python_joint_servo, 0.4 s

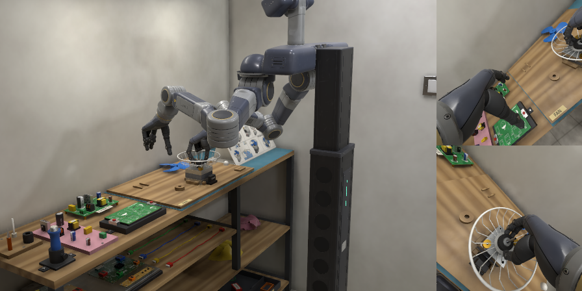R joints 12 40 -74 101 10 -88 55, 437 47 926, 0 0 -100, 97 24 0, 34, tips 8 23 124, 25 72 125, 6 71 126, -10 41 57, -22 41 51. L joints 95 77 -84 118 76 -64 9, 409 335 1040, 0 -1 -100, -98 22 0, 96, tips 15 12 123, 24 -106 124, 6 -106 125, -10 -40 66, -21 -39 59. Torso joints 636. Base. Camera -681 1646 1476, 52 -82 -24, -84 -53 -2
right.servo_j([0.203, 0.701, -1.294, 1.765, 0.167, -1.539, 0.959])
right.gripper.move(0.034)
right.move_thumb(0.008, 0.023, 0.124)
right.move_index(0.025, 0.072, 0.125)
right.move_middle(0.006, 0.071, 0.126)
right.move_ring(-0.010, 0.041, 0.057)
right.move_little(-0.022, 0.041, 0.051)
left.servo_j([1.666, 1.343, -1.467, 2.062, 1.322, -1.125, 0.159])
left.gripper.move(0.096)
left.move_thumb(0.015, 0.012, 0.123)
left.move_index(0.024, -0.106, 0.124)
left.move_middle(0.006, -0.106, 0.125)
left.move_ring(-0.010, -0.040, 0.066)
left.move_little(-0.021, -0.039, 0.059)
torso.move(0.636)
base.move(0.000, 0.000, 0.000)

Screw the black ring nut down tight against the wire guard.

right.servo_j([0.197, 0.702, -1.292, 1.764, 0.167, -1.543, 0.965])
right.gripper.move(0.045)
right.move_thumb(0.011, 0.016, 0.124)
right.move_index(0.025, 0.078, 0.125)
right.move_middle(0.006, 0.077, 0.126)
right.move_ring(-0.010, 0.039, 0.059)
right.move_little(-0.021, 0.040, 0.054)
left.servo_j([1.665, 1.343, -1.467, 2.061, 1.321, -1.125, 0.160])
left.move_middle(0.006, -0.106, 0.126)
